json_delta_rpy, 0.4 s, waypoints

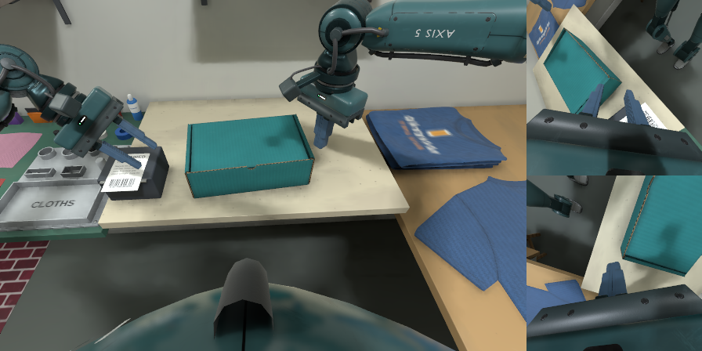R 495 -140 165, 0 0 -100, 81 59 0, 0. L 480 208 163, -2 -64 -77, -53 66 -53, 38. Base. Head -3 48. Camera 108 -4 498, 67 -4 -74, -5 -100 0

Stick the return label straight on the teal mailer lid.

{"right": {"position": {"x": -0.2, "y": 0.2, "z": 0.1}, "grip": 0.04}, "left": {"position": {"x": -8.6, "y": 5.0, "z": -2.0}, "rotation": {"roll": -5.4, "pitch": 6.3, "yaw": 13.0}, "grip": 0.29}, "base": {"forward": 0.1, "left": 0.0, "turn_left": 0.0}}
